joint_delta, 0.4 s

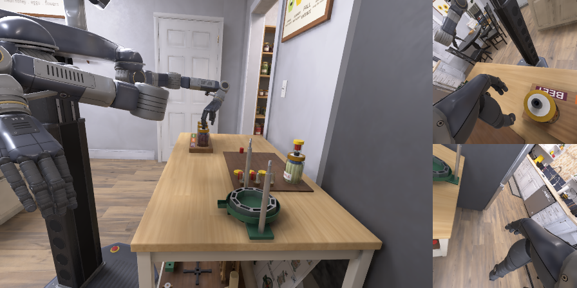R joints -11 78 84 131 -47 -107 -92, 321 -397 209, 0 0 -100, 96 -30 0, 96, tips 15 -12 123, 21 106 124, 4 106 125, -13 107 122, -28 104 102. L joints 73 90 -96 51 120 -111 -131, 378 500 182, -1 0 -100, 39 92 0, 54, tips 15 -13 124, 23 -82 126, 6 -81 125, -10 -41 66, -21 -39 59. Torso joints 594. Base. Camera 661 -646 406, -19 94 -28, 98 21 5

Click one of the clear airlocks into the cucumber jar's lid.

R501503491501493496501500t500500500 L452486524564553633734493t500497500i500504499m500502500r500501500l500500500 T496 B500500500
